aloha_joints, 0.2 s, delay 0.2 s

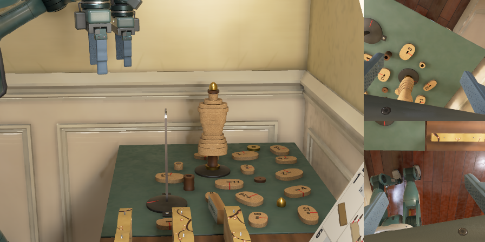R joints -17 126 42 105 -51 98 -144, 369 -308 414, 0 0 -100, 0 -100 0, 110. L joints 118 16 -98 75 -64 97 -121, 489 53 359, 0 0 -100, 0 100 0, 110. Torso joints 370. Base. Camera 198 -1591 644, 26 93 -27, 96 -27 0
[2.054, 0.285, -1.711, 1.316, -1.123, 1.689, -2.117, 1.00, -0.298, 2.207, 0.730, 1.824, -0.888, 1.714, -2.509, 1.00, 0.370, 0.000, 0.000, 0.000]

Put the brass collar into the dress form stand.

[2.044, 0.303, -1.733, 1.236, -1.140, 1.705, -2.112, 1.00, -0.299, 2.209, 0.730, 1.823, -0.888, 1.713, -2.509, 1.00, 0.370, 0.000, 0.000, 0.000]
